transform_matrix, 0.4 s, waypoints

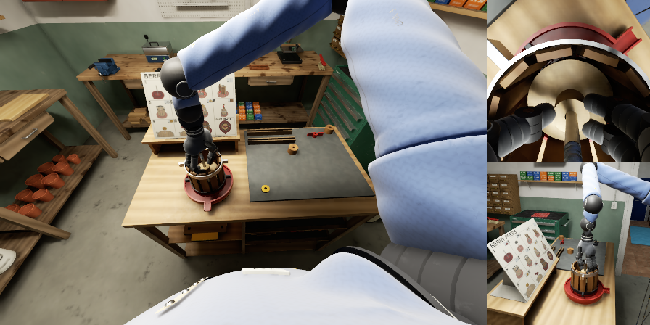R 586 66 1014, 1 0 -100, -64 77 -1, 28, tips 0 -26 176, 15 25 177, -15 25 178. Base. Head -10 50. Camera 133 -17 1544, 63 -12 -77, -18 -98 0
matrix: -0.765 -0.644 0.011 0.586 -0.644 0.765 0.002 0.066 -0.010 -0.005 -1.000 1.014; gripper: 0.028; thumb: 0.000 -0.026 0.176; index: 0.015 0.025 0.177; middle: -0.015 0.025 0.178
base: 0.000 0.000 0.000
head: -0.182 0.870

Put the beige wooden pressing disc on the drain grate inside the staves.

matrix: -0.761 -0.649 0.006 0.586 -0.649 0.761 0.002 0.065 -0.006 -0.002 -1.000 1.015; gripper: 0.026
head: -0.170 0.868
